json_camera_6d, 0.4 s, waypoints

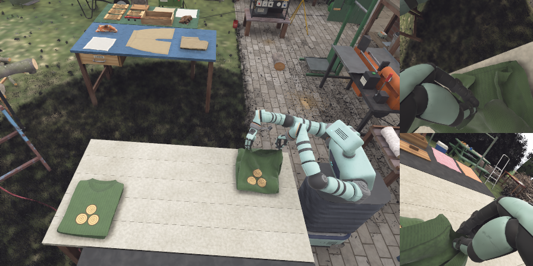R 304 87 1533, -5 87 48, -69 32 -65, 0, tips 15 36 103, 18 48 106, 5 45 105. L 497 93 1537, -5 88 47, 55 42 -72, 0, tips 12 -41 102, 18 -46 105, 2 -40 102. Base. Camera 1372, 4 -68 -73
{"right": {"position": [0.304, 0.087, 1.533], "rotation": [0.725, 0.366, -0.584, -0.687, 0.318, -0.653], "gripper": 0.000, "thumb": [0.015, 0.036, 0.103], "index": [0.018, 0.048, 0.106], "middle": [0.005, 0.045, 0.105]}, "left": {"position": [0.497, 0.093, 1.537], "rotation": [0.836, -0.221, 0.503, 0.547, 0.421, -0.724], "gripper": 0.000, "thumb": [0.012, -0.041, 0.102], "index": [0.018, -0.046, 0.105], "middle": [0.002, -0.040, 0.102]}, "base": [0.000, 0.000, 0.000]}

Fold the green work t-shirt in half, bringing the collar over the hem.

{"right": {"position": [0.301, 0.083, 1.571], "rotation": [0.734, 0.271, -0.622, -0.677, 0.222, -0.702], "gripper": 0.000, "thumb": [0.019, 0.071, 0.080], "index": [0.015, 0.021, 0.090], "middle": [0.004, 0.033, 0.098]}, "left": {"position": [0.495, 0.091, 1.573], "rotation": [0.826, -0.145, 0.544, 0.560, 0.310, -0.768], "gripper": 0.000, "thumb": [0.019, -0.072, 0.079], "index": [0.016, -0.019, 0.089], "middle": [0.004, -0.034, 0.098]}, "base": [0.000, 0.000, 0.000]}
